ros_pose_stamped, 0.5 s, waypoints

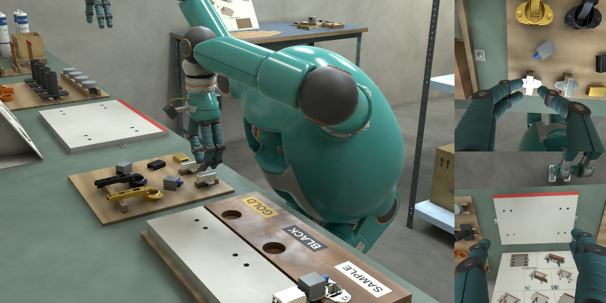R 422 -439 291, 0 0 -100, 0 100 0, 126, tips 0 -75 146, 12 74 147, -12 74 147. L 406 149 58, 0 0 -100, 0 -100 0, 22, tips 0 20 145, 12 -19 146, -12 -19 146. Base. Camera 867 1034 447, -47 -81 -35, -86 51 -2
right_pose: {position: {x: 0.4216, y: -0.4386, z: 0.2907}, orientation: {x: 0.001, y: 1.000, z: 0.000, w: 0.001}}
right_gripper: {position: 0.1261}
right_thumb: {thumb_x: 0.0000, thumb_y: -0.0749, thumb_z: 0.1456}
right_index: {index_x: 0.0115, index_y: 0.0736, index_z: 0.1467}
right_middle: {middle_x: -0.0115, middle_y: 0.0736, middle_z: 0.1467}
left_pose: {position: {x: 0.4059, y: 0.1493, z: 0.0580}, orientation: {x: 1.000, y: 0.000, z: 0.000, w: 0.000}}
left_gripper: {position: 0.0224}
left_thumb: {thumb_x: 0.0000, thumb_y: 0.0203, thumb_z: 0.1454}
left_index: {index_x: 0.0115, index_y: -0.0192, index_z: 0.1464}
left_middle: {middle_x: -0.0115, middle_y: -0.0192, middle_z: 0.1464}
base: {forward: 0.0000, left: 0.0000, turn_left: 0.000}

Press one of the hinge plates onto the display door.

right_pose: {position: {x: 0.4211, y: -0.4385, z: 0.2912}, orientation: {x: 0.001, y: 1.000, z: 0.000, w: 0.001}}
left_pose: {position: {x: 0.4039, y: 0.1497, z: 0.0522}, orientation: {x: 1.000, y: 0.000, z: 0.000, w: 0.000}}
left_gripper: {position: 0.0234}
left_thumb: {thumb_x: 0.0000, thumb_y: 0.0206, thumb_z: 0.1455}
left_index: {index_x: 0.0115, index_y: -0.0198, index_z: 0.1461}
left_middle: {middle_x: -0.0115, middle_y: -0.0198, middle_z: 0.1461}
base: {forward: -0.0003, left: -0.0002, turn_left: 0.000}
